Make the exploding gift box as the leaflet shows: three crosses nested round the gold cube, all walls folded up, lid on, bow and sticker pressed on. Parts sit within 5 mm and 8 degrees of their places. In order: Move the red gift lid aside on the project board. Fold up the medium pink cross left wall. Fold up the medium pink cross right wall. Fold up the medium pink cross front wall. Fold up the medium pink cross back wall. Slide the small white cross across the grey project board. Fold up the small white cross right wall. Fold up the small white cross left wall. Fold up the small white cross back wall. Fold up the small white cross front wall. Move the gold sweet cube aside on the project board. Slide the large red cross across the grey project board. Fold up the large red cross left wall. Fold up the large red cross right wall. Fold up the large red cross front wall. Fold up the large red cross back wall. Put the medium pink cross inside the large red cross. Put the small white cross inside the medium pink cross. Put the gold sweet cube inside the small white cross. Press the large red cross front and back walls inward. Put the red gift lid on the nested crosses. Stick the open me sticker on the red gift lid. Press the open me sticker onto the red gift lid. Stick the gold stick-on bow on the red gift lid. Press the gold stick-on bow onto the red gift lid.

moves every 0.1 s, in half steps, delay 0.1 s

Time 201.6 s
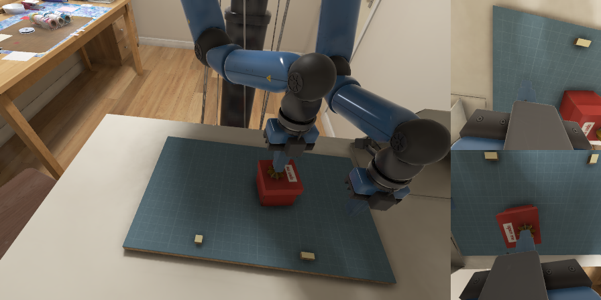C547 R540606337500600500400500492000e499566404 L584621318500600500401500510000e579575396

R498516501
R500512500
hold
hold
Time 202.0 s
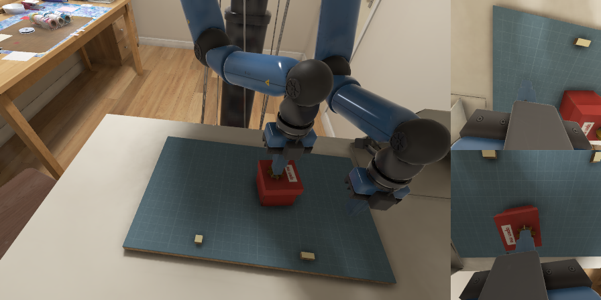C547 R540609337500600500400500492000e498566404 L584620318500600500401500510000e579575396

hold
R500486500
R492466502498500501540 L500500500500502500540
R458462511485500501540 L500498500499502498540
